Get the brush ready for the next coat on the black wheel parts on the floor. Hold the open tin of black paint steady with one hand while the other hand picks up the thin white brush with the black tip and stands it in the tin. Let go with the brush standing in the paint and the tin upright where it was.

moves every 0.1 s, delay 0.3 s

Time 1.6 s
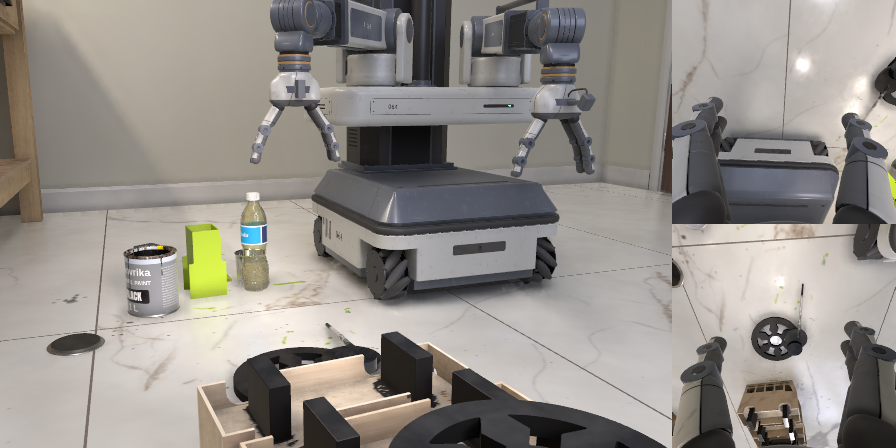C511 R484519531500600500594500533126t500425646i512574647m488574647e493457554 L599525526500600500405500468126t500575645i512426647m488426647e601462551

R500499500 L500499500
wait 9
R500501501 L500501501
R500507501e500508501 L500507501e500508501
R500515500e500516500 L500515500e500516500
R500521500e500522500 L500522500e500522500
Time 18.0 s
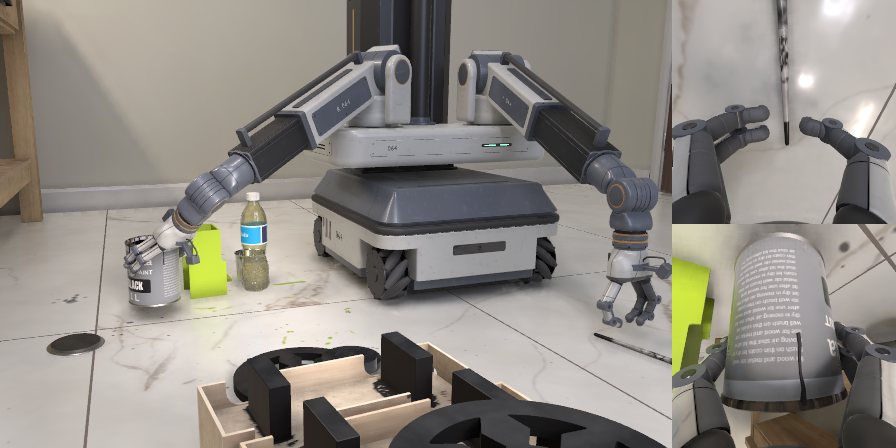C511 R404579569440567544441500419101t500438646i512556647m488556647e455528559 L636597521502600493408499460029t500524630i512478631m488478631e631527547

R534486470500489500500 L499491501500518499500
R535488471500487500500 L499492501500518499500
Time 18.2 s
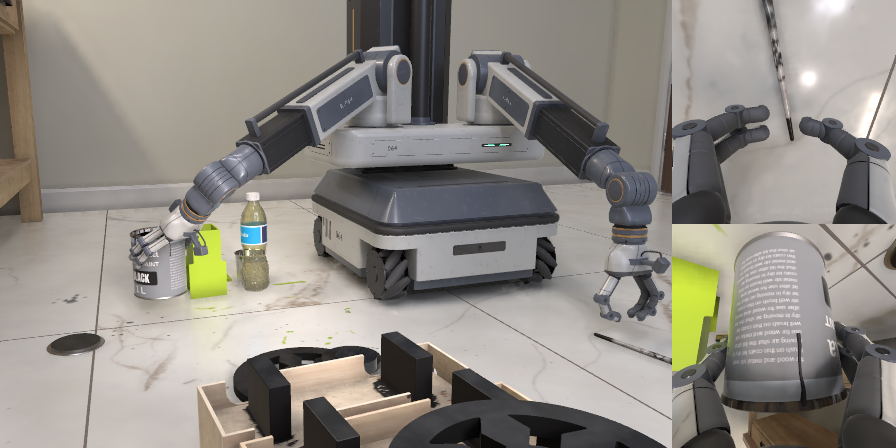C511 R410573562439567542443500418101t500438646i512556647m488556647e460523556 L636595521503600492404500474029t500524630i512478631m488478631e631525548

R536490472500486500500 L499493501500518498500
R537492473500486500500 L499493502500519498500
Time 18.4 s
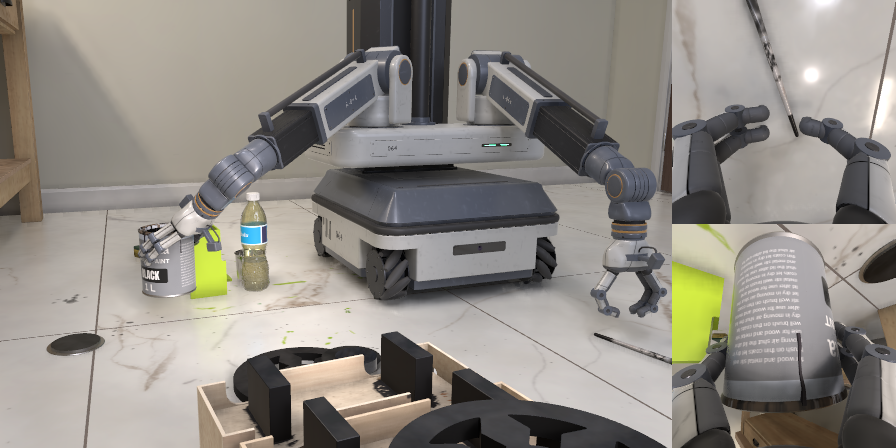C511 R417570556436567538449500414101t500438646i512556647m488556647e467520553 L636593521503600492401502487029t500524630i512478631m488478631e631523548

R538493473500485500500 L499493502500519499500
R538493474500485500500 L499493502500518499500
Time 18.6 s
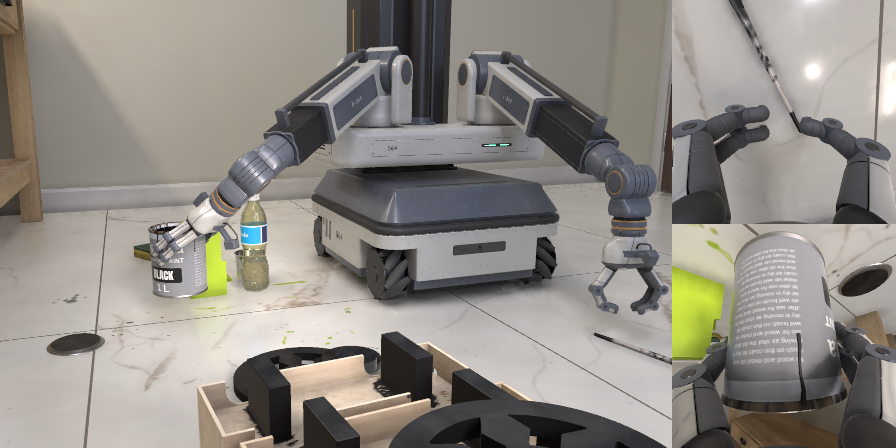C511 R424569550433567531458500409101t500438646i512556647m488556647e475518551 L636592521503600491400503501029t500524630i512478631m488478631e631522549

R538494475500484500500 L499494501500518498500
R539495476499484500500 L499495501500519498500
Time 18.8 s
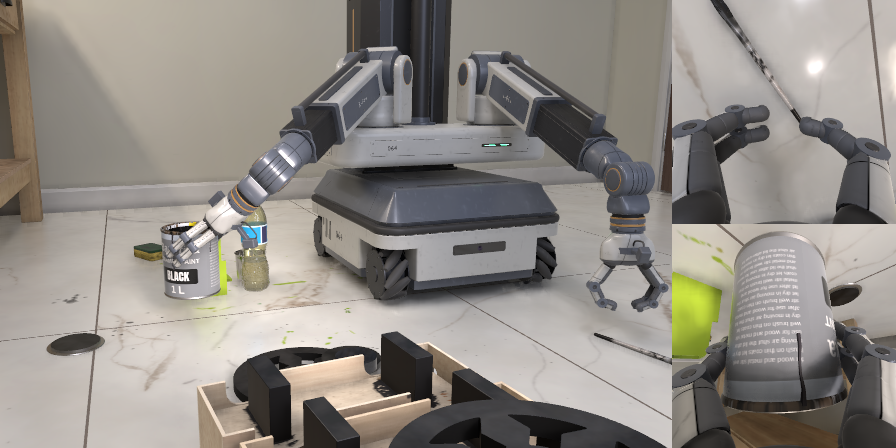C511 R430568545430567526466500406101t500438646i512557647m488556647e483517550 L636591521503600491401504512029t500524630i512478631m488478631e630521549

R540495477499484500500 L499495502500519499500
R540495477500484500500 L499496502500518499500
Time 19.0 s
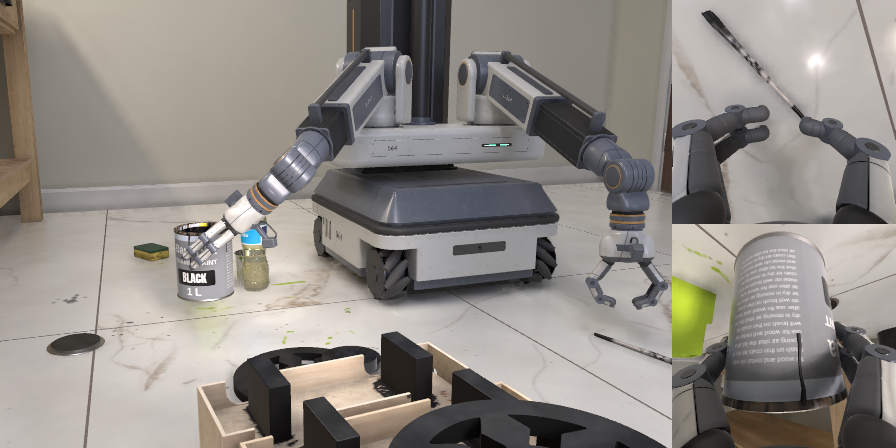C511 R441567538427567516480500402101t500438646i512556647m488556647e491516550 L636589522503600491404505529029t500524630i512478631m488478631e630520550

R540496478500483500500 L499496502500518498500
R540496479500483500500 L499497502501519498500
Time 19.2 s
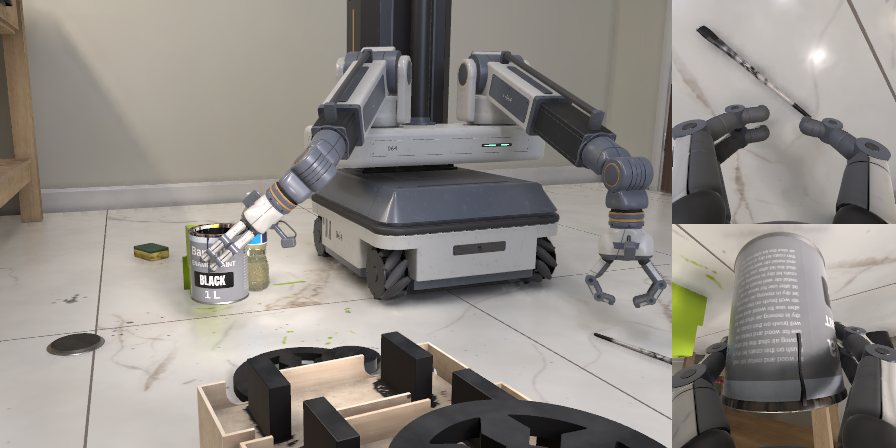C511 R449566532426567506492500400101t500438646i512557647m488556647e499515551 L635588522503600491410506542029t500524630i512478631m488478631e630519550

R541496480500483500500 L499497502501519499500
R541497480500483500500 L499497501500518499500
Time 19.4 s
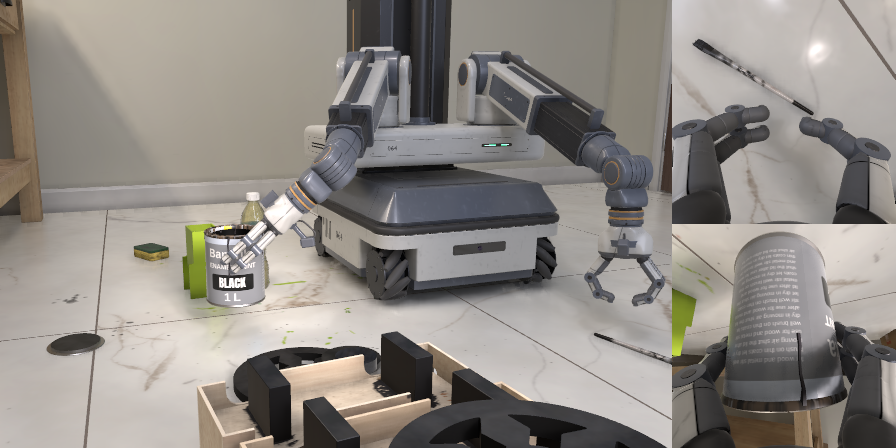C511 R458566527426567497504500400101t500438646i512556647m488556647e506515551 L635588523502600491416507554029t500524630i512478631m488478631e630518551

R541497480500483499500 L498498502500518499500
R541497481500483499500 L498498502501519498500
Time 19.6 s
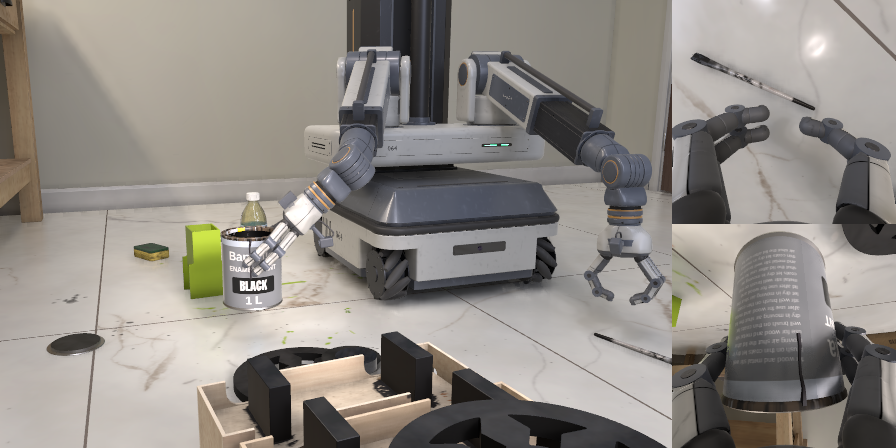C511 R467566522426567488517500401101t500438646i512557647m488556647e513514553 L635587523503600491425508566029t500524630i512478631m488478631e630518551

R542497482500483500500 L499499502501519498500
R542497483500483500500 L499499502501518499500
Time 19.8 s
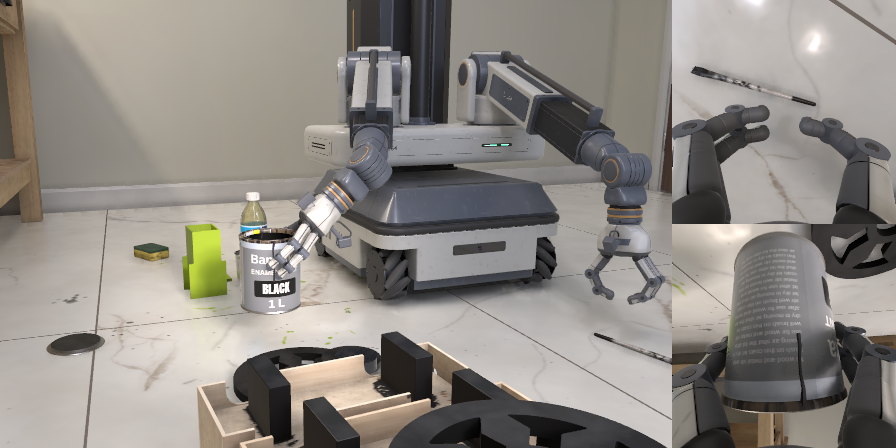C511 R476566518429567478529500404101t500438646i512556647m488556647e519514554 L635587523502600491435508575029t500524630i512478631m488478631e630518552

R542497484500483500500 L499499502501518499500
R543498485499483500500 L499499502501518499500
